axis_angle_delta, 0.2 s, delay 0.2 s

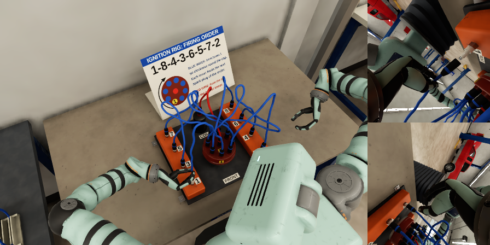R 362 -423 159, 21 81 -54, -98 14 -16, 23, tips 13 22 105, 20 57 105, 5 57 105. L 349 43 169, 0 -100 -2, 100 0 5, 2, tips 14 -26 105, 21 -41 105, 3 -39 105. Base. Camera 3 212 1052, 52 -22 -83, -43 -90 -3

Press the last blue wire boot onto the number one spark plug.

right position: 0.0 0.0 0.0; rotation: -1.00 0.04 0.05 0.1; gripper: 2.2; thumb: 0.0 -0.1 0.0; index: 0.0 0.0 0.1; middle: 0.0 0.0 0.0
left position: 0.2 0.0 -1.0; rotation: -0.08 0.96 0.25 1.6; gripper: 0.0; thumb: 0.1 -2.1 -0.7; index: -0.4 1.1 -0.4; middle: 0.1 0.7 -0.4
base: 0.0 0.0 0.0
